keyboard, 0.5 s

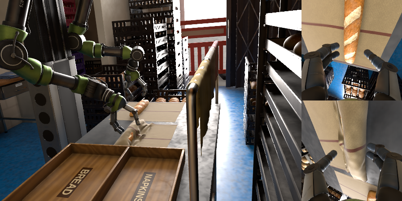R -129 418 1030, 40 91 -12, -87 42 26, 73, tips 0 -46 145, 12 45 146, -12 44 147. L -107 384 1416, 20 98 -6, -94 21 27, 60, tips 0 39 145, 12 -38 147, -12 -38 146. Base. Camera 470, -2 29 96, 100 8 0

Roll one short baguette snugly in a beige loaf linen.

R> d3 f11 s2
